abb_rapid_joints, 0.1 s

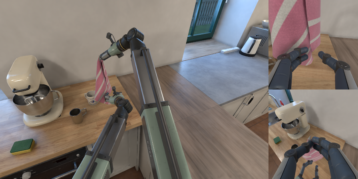R joints 12 115 207 41 -78 43, 758 -162 401, 63 52 -57, 64 -77 0, 0, tips 0 -7 146, 12 5 147, -12 6 148. L joints -39 87 156 -61 -45 161, 726 -174 148, 92 6 -38, 7 -100 0, 27, tips 0 22 146, 12 -21 146, -12 -21 146. Torso joints 673. Camera 39 -36 745, 71 -31 -63, -40 -92 0
T_ROB_R: MoveAbsJ [12.1,115.3,207.4,41.3,-77.8,43.4], vmax, fine, tool0;
T_ROB_R: g_MoveTo 0.0;
T_ROB_R: Set_thumb [0.0,-7.5,146.1];
T_ROB_R: Set_index [11.5,4.8,146.7];
T_ROB_R: Set_middle [-11.5,6.3,147.5];
T_ROB_L: MoveAbsJ [-38.5,86.8,156.3,-61.4,-45.2,161.2], vmax, fine, tool0;
T_ROB_L: g_MoveTo 26.5;
T_ROB_L: Set_thumb [0.0,22.2,145.6];
T_ROB_L: Set_index [11.5,-21.4,146.4];
T_ROB_L: Set_middle [-11.5,-21.4,146.4];
Set_torso [673.4];

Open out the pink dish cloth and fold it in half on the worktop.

T_ROB_R: Set_thumb [0.0,6.3,139.6];
T_ROB_R: Set_index [11.5,-4.7,142.3];
T_ROB_R: Set_middle [-11.5,-4.5,142.4];
T_ROB_L: MoveAbsJ [-37.0,86.7,172.4,-61.0,-43.7,160.5], vmax, fine, tool0;
T_ROB_L: g_MoveTo 26.6;
T_ROB_L: Set_thumb [0.0,22.7,145.6];
